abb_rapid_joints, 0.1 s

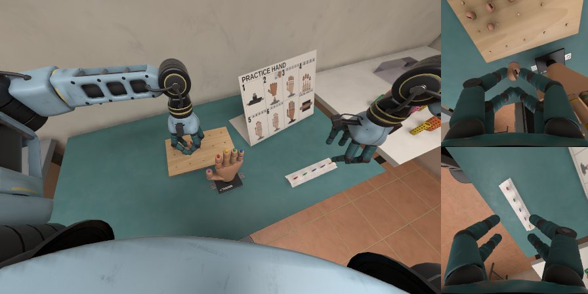R joints 116 79 -107 122 -82 94 -135, 390 -318 201, 0 0 -100, 100 -4 0, 45, tips 19 -31 131, 19 31 131, -19 31 131, -19 -31 131. L joints 99 46 -97 115 -75 90 -19, 379 137 163, -18 -1 -98, 5 -100 0, 13, tips 19 13 130, 19 -16 131, -19 -5 130, -19 5 130. Torso joints 660. Base. Camera 124 7 567, 55 6 -83, 10 -99 0
T_ROB_R: MoveAbsJ [116.1,79.2,-107.5,121.9,-81.9,94.3,-135.3], vmax, fine, tool0;
T_ROB_R: g_MoveTo 45.4;
T_ROB_R: Set_thumb [18.8,-30.5,130.7];
T_ROB_R: Set_index [18.6,31.1,131.0];
T_ROB_R: Set_middle [-18.6,31.1,131.2];
T_ROB_R: Set_ring [-18.6,-30.8,131.1];
T_ROB_L: MoveAbsJ [98.8,45.8,-97.3,115.1,-75.3,89.7,-18.6], vmax, fine, tool0;
T_ROB_L: g_MoveTo 12.9;
T_ROB_L: Set_thumb [18.6,13.2,129.9];
T_ROB_L: Set_index [18.6,-15.8,130.8];
T_ROB_L: Set_middle [-18.6,-4.8,129.6];
T_ROB_L: Set_ring [-18.6,4.6,129.7];
Set_torso [659.7];
Set_base [0.0,0.0,0.0];

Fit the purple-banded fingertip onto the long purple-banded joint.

T_ROB_R: MoveAbsJ [116.2,79.2,-107.4,121.9,-81.8,94.4,-135.3], vmax, fine, tool0;
T_ROB_R: Set_thumb [18.7,-31.2,130.5];
T_ROB_R: Set_index [18.6,31.7,131.2];
T_ROB_R: Set_middle [-18.6,31.7,131.2];
T_ROB_R: Set_ring [-18.6,-31.2,131.0];
T_ROB_L: MoveAbsJ [99.5,43.9,-95.8,117.5,-75.1,93.1,-33.1], vmax, fine, tool0;
T_ROB_L: g_MoveTo 0.0;
T_ROB_L: Set_thumb [18.6,-9.8,117.5];
T_ROB_L: Set_index [18.6,22.2,105.8];
T_ROB_L: Set_middle [-18.6,28.1,104.6];
T_ROB_L: Set_ring [-18.6,-28.4,103.7];
Set_base [0.0,-0.1,0.0];
